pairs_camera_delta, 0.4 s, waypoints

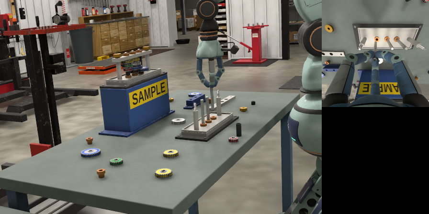R 172 -81 1539, 8 97 24, -86 18 -48, 4, tips 0 -11 146, 8 4 146, -10 5 146. Base. Camera 438, -8 -97 -23

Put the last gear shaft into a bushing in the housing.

position x=+0 y=+2 z=-7 rotation rx=-0.5 ry=+0.1 rz=+0.0 grip=-4 thumb thumb_x=+0 thumb_y=+11 thumb_z=-6 index index_x=-13 index_y=-7 index_z=-8 middle middle_x=+15 middle_y=-10 middle_z=-10 | base forward=+0 left=+0 turn_left=+0.0
